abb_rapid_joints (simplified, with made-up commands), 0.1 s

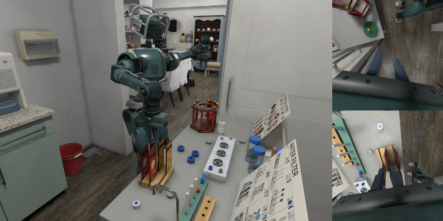R joints 96 53 -104 38 100 -87 -116, 536 -561 1036, 0 1 -100, -98 -18 0, 22. L joints 133 84 -101 128 -66 111 -62, 290 340 1183, 0 0 -100, -94 34 0, 36. Torso joints 465. Base. Camera 982 -1076 1436, -55 75 -37, 80 60 1
T_ROB_R: MoveAbsJ [95.7,52.6,-103.7,37.8,99.8,-87.4,-116.0], v10, fine, tool0;
T_ROB_R: g_MoveTo 21.9;
T_ROB_L: MoveAbsJ [133.0,83.6,-101.3,127.9,-66.0,111.3,-61.6], v10, fine, tool0;
T_ROB_L: g_MoveTo 35.7;
Set_torso [464.9];
Set_base [0.0,0.0,0.0];

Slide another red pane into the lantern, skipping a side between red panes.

T_ROB_R: MoveAbsJ [93.6,51.9,-103.1,35.7,99.6,-85.6,-118.8], v100, fine, tool0;
Set_base [0.1,-0.2,0.0];
